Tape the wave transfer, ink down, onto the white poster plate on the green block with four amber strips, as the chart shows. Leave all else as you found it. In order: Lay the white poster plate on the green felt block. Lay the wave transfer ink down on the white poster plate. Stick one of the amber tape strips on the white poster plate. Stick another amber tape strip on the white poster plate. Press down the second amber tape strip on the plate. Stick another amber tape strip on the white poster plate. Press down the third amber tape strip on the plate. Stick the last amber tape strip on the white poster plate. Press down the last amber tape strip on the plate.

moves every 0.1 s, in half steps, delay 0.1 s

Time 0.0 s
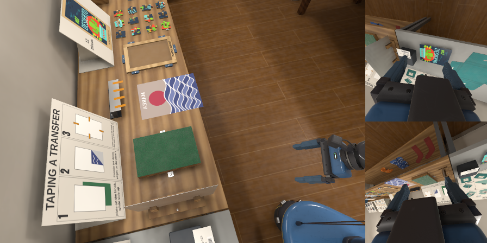C562 R580670303436576511485502401094e694629272 L558659203471593522510526404094e649632177

hold
B500499500
B501495501
B501489502
B502483503
B502478503
B503473504
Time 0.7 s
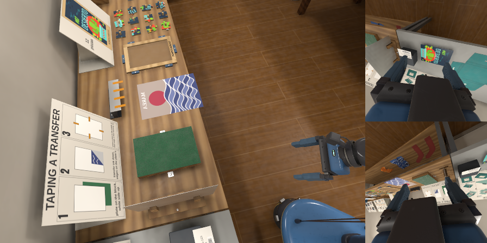C562 R579670306436576511486503401094e693629276 L557659206470593522511526404094e648632181

B504469505
B504464506
B504460506
B505456507
B506453507
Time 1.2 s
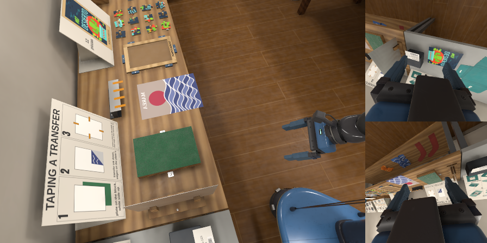C562 R575670323436576510488503401094e689629295 L555659222470593521513526404094e646632199

B506449508
B506446508
B507443509
B507441509
B507439510
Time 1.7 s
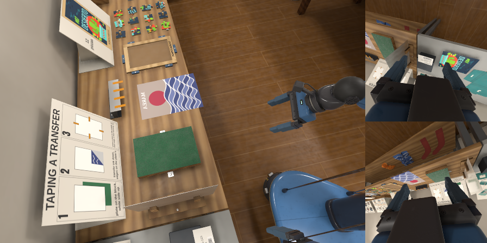C562 R567670348435576508491503400094e682629323 L550659247469593520516526405094e642632226

B507438510
B508437510
B508437510
B508437510
B507438510
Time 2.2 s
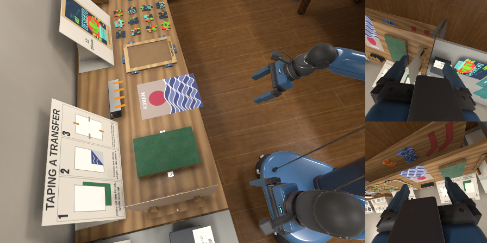C562 R557670378435576505495502400094e673629357 L544659276469593519519526405094e636632259

B507438509
B507439509
B507441509
B507444509
B507446509
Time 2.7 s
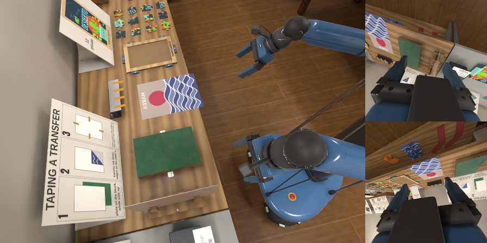C562 R546670407435576503498502400094e662629391 L536659305468593518523525406094e630632291

B506449508
B505452507
B505456507
B505461507
B504465506
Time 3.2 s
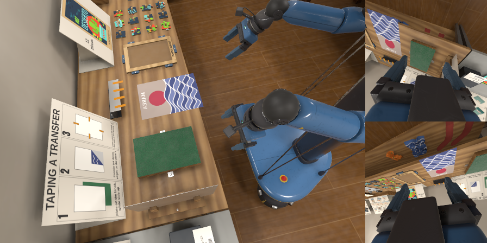C562 R535670430435576501502502400094e653629417 L529659327468593517526525407094e623632317

B503469505
B503474504
B503479503
B502484502
B501489501
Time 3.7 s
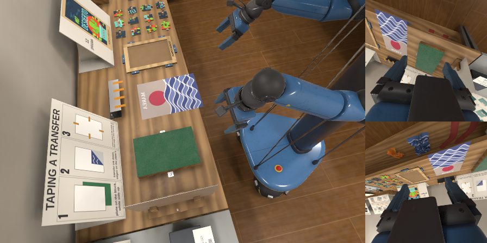C562 R529670443435576500503502400094e647629433 L525659341467593516527525407094e619632331

hold
hold
hold
hold
hold
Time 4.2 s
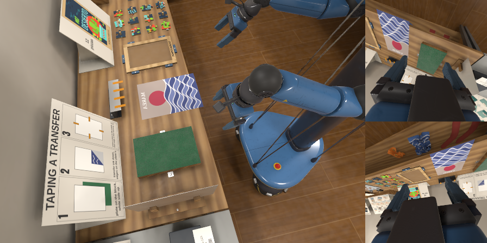C562 R528670445435576500504502400094e646629435 L524659343467593516527526407094e618632334

hold
R500500503500500500460 L500500503500500500460
R496496498504494502460 L497498500501494502460
R491488491510486503460 L494496492505486504460
R485480486518478504460 L489492488512476506500
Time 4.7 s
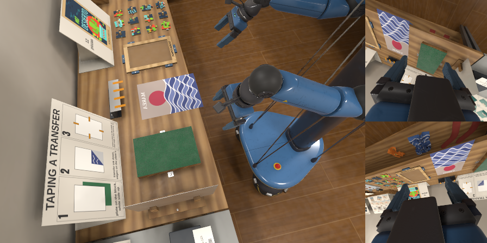C562 R528670445435576499505504400092e646629435 L524659343467593516529526408094e618632334

R479472481525470507460 L484490484517468510460
R471464474533458511471 L479484478522458514460
R467454467539448514500 L477478475529448516473
R465444461549442517500 L476474470534442517500
R463440455556436519500 L474468464538438519500
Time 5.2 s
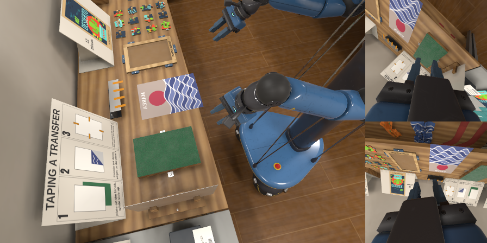C562 R521661439429571496536531412034e642630438 L519655338451585518554546429024e622632333

R463434448558434522500 L476464460542438521500
R469434446559436524500 L481462460545440522500
R474440450555444525500 L485460459548442522500
R480448455548452522500 L489456457550444521500
R485454462540460518500 L492452454551448523500
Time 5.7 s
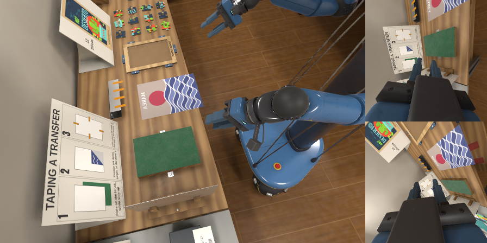C562 R512644425421559487560575473034e635632441 L513645327426566514566575492024e630634332

R488464469533468516500 L493448453553450526500
R492476479523480511500 L501450453556454526500
R498484487513488508500 L504446450556456526500
R500492493506494505500 L508444450557458528500
L513442449559460531500
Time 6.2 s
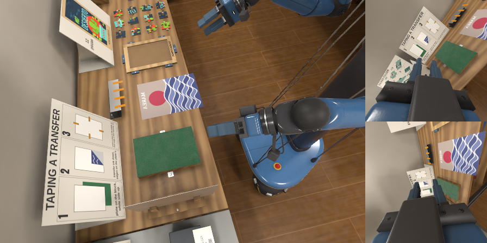C562 R509635418417553481552585510034e631632442 L512631314409542504536573558024e637634334

R501500502 L517444448559464531500
L522442448559468534500
L527444451556470534500
L527446456552474532500
L525456463543482529500
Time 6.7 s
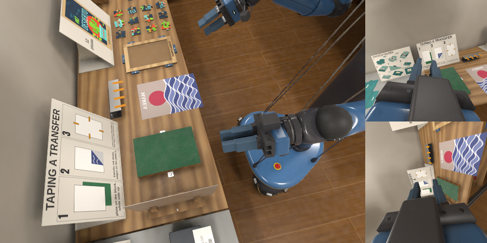C562 R509635418417553481551585511034e632632442 L517615300402515488493533594024e644634336

L521464470534486523500
L515476480524490517500
L510484486515494511500
L505492494506498505500
L502498499
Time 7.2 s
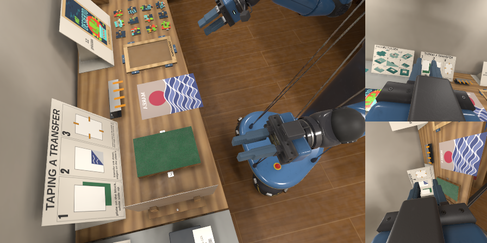C562 R509635418417553481551585511034e632632442 L522607292403501478478501597024e647634338

hold
hold
hold
R500502500 L500504500
R500510500e497512500 L500510500e500510500
R500518500e497522500 L500518500e500520500
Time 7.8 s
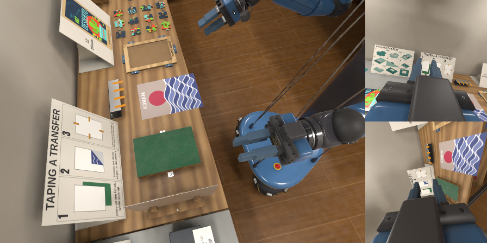C562 R509635418417553481551585511034e632632442 L523607292402500478478500598024e647634338

R500524500e497528500 L500524500e500528500
R500530500e497532500 L500530500e500532500
R500538500e497538500 L500536500e500538500
R500544500e500540500 L500544500e501540502
R500550500e503540500 L500550500e504540502
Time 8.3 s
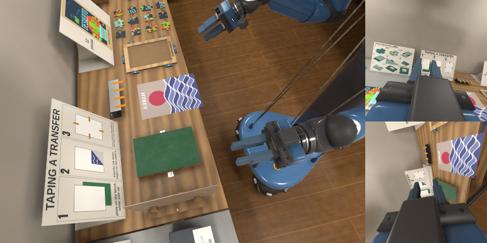C562 R509643418417553481551585511034e632640442 L523615292403500478478500597024e647641338

R500548500e502540499 L500548500e504540502
R500542500e500540500 L500542500e503540500
R500540500e499540498 L500540500e500540500
R500538500e499540498 L500540500e500540500
R500540500e499540498 L500540500e500540500
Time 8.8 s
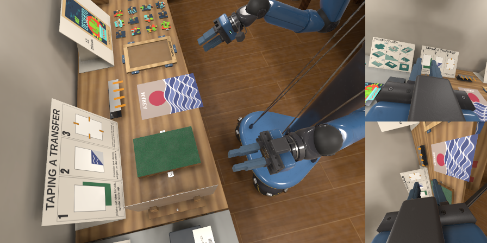C562 R509656418417553481551585511034e632651442 L523627292403500478478500597024e648653338

R500538500e497540500 L500538500e500540500
R502538499e499540498 L501538502e500540500
R500540500e500540500 L501540502e501540502
R500540500e499540498 L500540500e500540500
R500538500e497540500 L500538500e500540500
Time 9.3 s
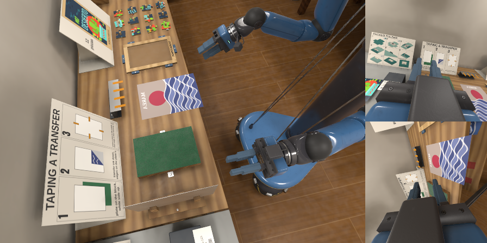C562 R509667418417553481551585511034e632663442 L523639292403500478478500597024e648664339

R500536500e497540500 L500538500e500540500
R500540500e500540500 L500542500e500540500
R500540500e500540500 L500540500e500540500
R501540502e500540500 L500538500e500540500
R501538502e499540498 L500536500e500540500
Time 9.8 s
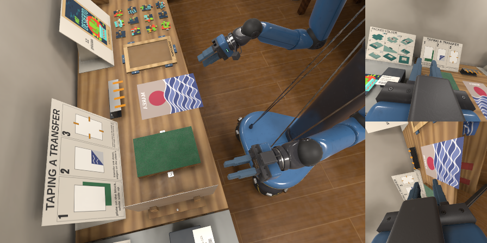C562 R509678418417553481551585511034e632674442 L523650292403500478478500597024e648675339

R502540499e500540500 L500540500e500540500
R500540500e497540500 L500540500e500540500
R500542500e499540498 L502542499e501540502
R500538500e497540500 L502538499e500540500
R500538500e497540500 L500540500e500540500
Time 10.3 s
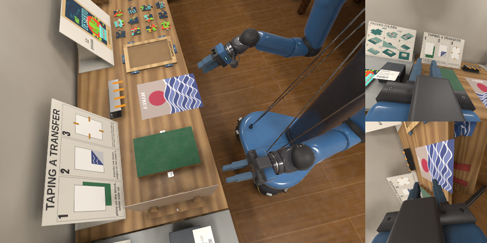C562 R509690418417553481551585511034e632685442 L523661292402500478478500598024e648686339

R500536500e497540500 L500538500e500540500
R500538500e499540498 L500538500e500540500
R500542500e500540500 L500540500e500540500
R500542500e500540500 L500540500e500540500
R502540499e500540500 L500540500e500540500
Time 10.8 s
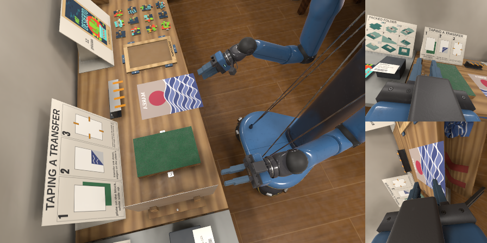C562 R509701418417553481551585511034e632696442 L523672292403500478478500597024e648697338

R500538500e499540498 L500538500e500540500
R500540500e499540498 L500540500e500540500
R500538500e499540498 L500538500e500540500
R500540500e499540498 L500540500e500540500
R500536500e497540500 L500536500e500540500
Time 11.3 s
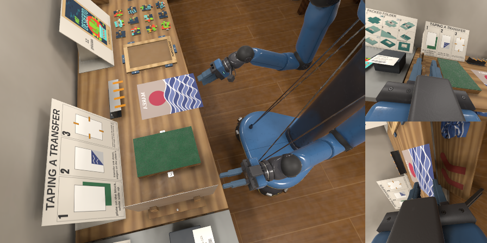C562 R509712418417553481551585511034e632707442 L523683292402500478478500598024e648709338

R501532502e496542498 L500532500e499540498
R501524502e494538499 L500524500e496538498
R500516500e494526499 L500516500e499524498
R500510500e497512500 L500508500e500510500
hold
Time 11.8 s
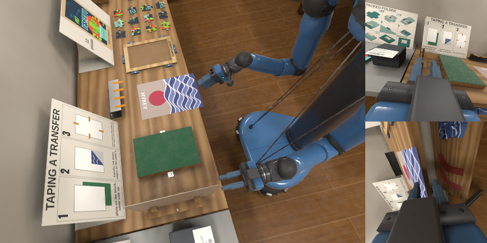C562 R509720418417553481551585511034e631717442 L523691292403500478478500597024e647718338

hold
hold
L492502489
L484502477501500502500
L478502476
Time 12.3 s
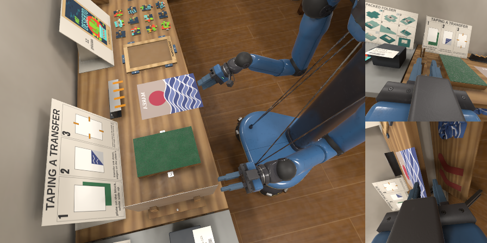C562 R509720418417553481551585511034e632718442 L521691290402500478478500598024e646719338

L476502483
L476500490
L477500495
L486500498
hold
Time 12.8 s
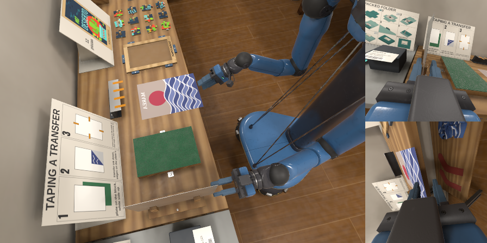C562 R509720418417553481551585511034e632718442 L515692287402500478478500598024e639719334

hold
L500500500500500500476
hold
hold
hold
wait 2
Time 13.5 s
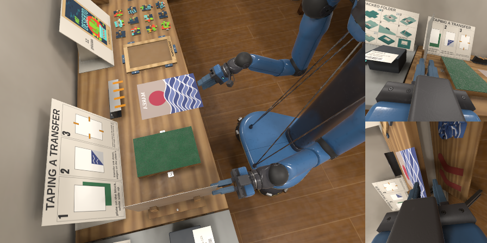C562 R509720418417553481551585511034e632718442 L515692287402500478478500598005e639719334

hold
hold
L502486499
L502468499
L500444500
L501432502
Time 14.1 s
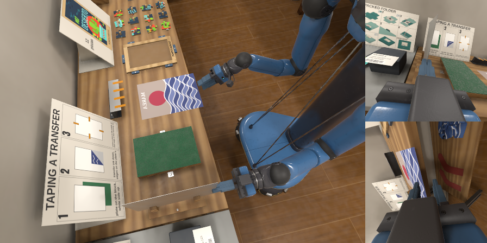C562 R509720418417553481551585511034e632718442 L515687286403501478478500597001e638719333

L501426502
L500428500
L498440501
L500458500498500504500
L500476500
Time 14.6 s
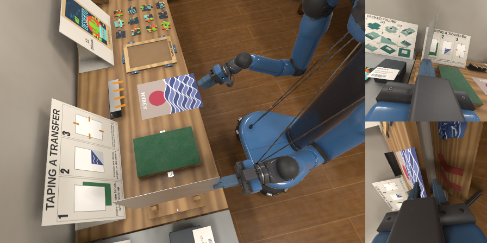C562 R509720418417553481551585511034e632718442 L515670287403501478478500597001e629718329

hold
hold
hold
L499500508508500504500
L497502517516500506500
L495504528525500507500
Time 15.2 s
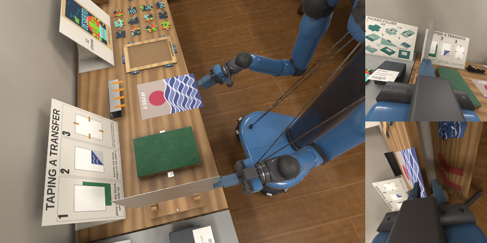C562 R509720418417553481551585511034e632718442 L515668287403500478478497597001e628718328

L492506537534500510500
L491508546541500512500
L490508551545502512500
L488508553548502512500
L488510553548502512500
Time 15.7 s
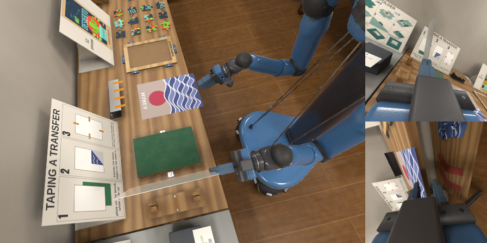C562 R509720418417553481551585511034e632718442 L512671298403500478479463591001e630719331

L488512553548502512500
L490516554549500514500
L488530555549500514500
L488546558548502512500
L487562561548502512500
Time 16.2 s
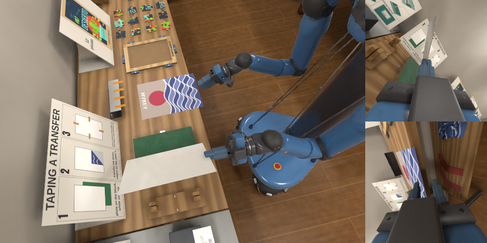C562 R509720418417553481551585511034e632718442 L509676313403499477486424564001e633719333

L487572561548502512500
L487578561548502512500
L487576561547502511500
L488572558544502510500
L489564550540502511500
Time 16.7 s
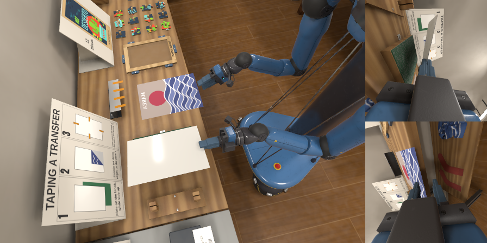C562 R509720418417553481551585511034e632718442 L505696329403500478495403524001e638719334

L492546537530502508500
L495528523521500505500
L498514511510500503500
hold
hold
